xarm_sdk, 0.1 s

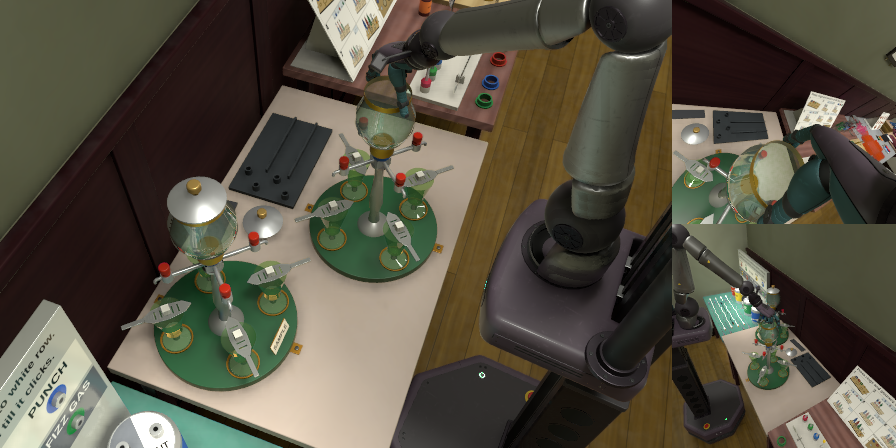R 466 -186 454, -1 1 -100, 82 -57 -1, 96, tips 15 -11 123, 24 105 125, 6 105 126, -10 41 66, -21 39 60. Base. Camera 143 721 1335, 25 -53 -81, -89 -45 2
arm.set_servo_cartesian([465.7, -185.8, 453.6, -179.4, 0.0, 55.1])
arm.set_gripper_position(850)
arm.move_thumb(14.9, -11.5, 123.2)
arm.move_index(23.8, 105.0, 124.6)
arm.move_middle(6.1, 105.4, 125.5)
arm.move_ring(-9.8, 40.5, 66.1)
arm.move_little(-21.2, 38.9, 59.8)
base.move(0.0, 0.0, 0.0)

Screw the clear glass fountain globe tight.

arm.set_servo_cartesian([465.7, -187.8, 454.7, -179.9, 0.1, 70.1])
arm.move_thumb(15.0, -10.8, 123.2)
arm.move_index(23.9, 104.5, 125.1)
arm.move_middle(6.1, 106.0, 125.4)
arm.move_ring(-9.8, 40.6, 66.1)
arm.move_little(-21.0, 39.3, 59.4)
base.move(0.0, 0.1, 0.0)
